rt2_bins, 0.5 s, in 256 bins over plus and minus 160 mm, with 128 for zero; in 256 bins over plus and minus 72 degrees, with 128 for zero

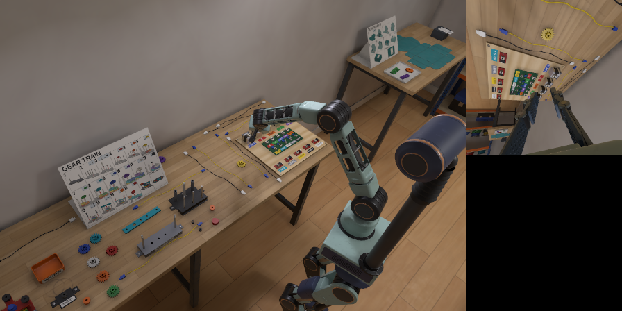R 629 -210 234, 26 -58 -77, 91 42 0, 32. Base. Camera 48 1015 1384, 35 -61 -71, -81 -58 9

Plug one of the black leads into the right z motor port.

0 203 107 84 129 129 191 195 128 128 128
